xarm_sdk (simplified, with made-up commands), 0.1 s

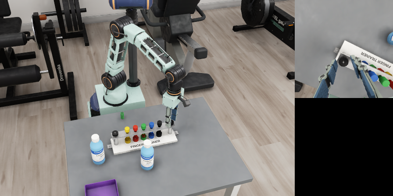R 408 213 1007, 0 0 -100, 66 -75 0, 43. Base. Camera 1325 -162 2034, -72 20 -67, 26 97 1
arm.set_servo_cartesian([408.5, 212.9, 1006.7, 179.9, -0.1, 41.6])
arm.set_gripper_position(267)
base.move(0.0, 0.0, 0.0)

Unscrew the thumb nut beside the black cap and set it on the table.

arm.set_servo_cartesian([408.5, 213.0, 1006.6, 179.9, -0.1, 41.6])
arm.set_gripper_position(107)
